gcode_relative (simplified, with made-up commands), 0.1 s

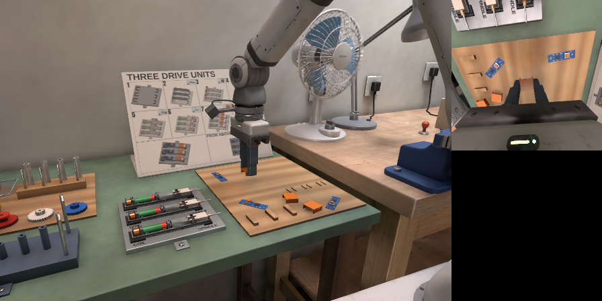R 505 144 898, -3 -1 -100, 100 4 -3, 27. Camera -95 420 1172, 89 -32 -33, -34 -94 0

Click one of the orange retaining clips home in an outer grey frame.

G91 G1 X1.0 Y28.3 Z0.3 A0.1 B1.0 C0.4 S0.0
